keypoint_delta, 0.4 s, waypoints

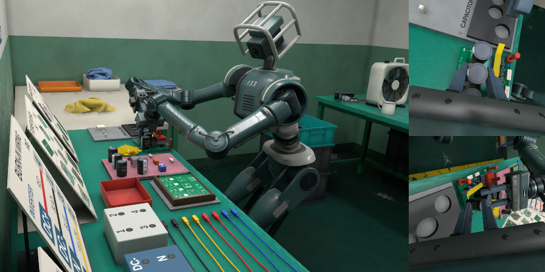R -243 435 1724, 39 56 -73, 26 -83 -49, 18. L -229 481 1616, -30 78 55, 88 0 47, 34. Base. Camera 528, 1 28 96, 100 -5 0

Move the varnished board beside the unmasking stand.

R503510496499500501499501501 L501503500470500484530500516 B500500500
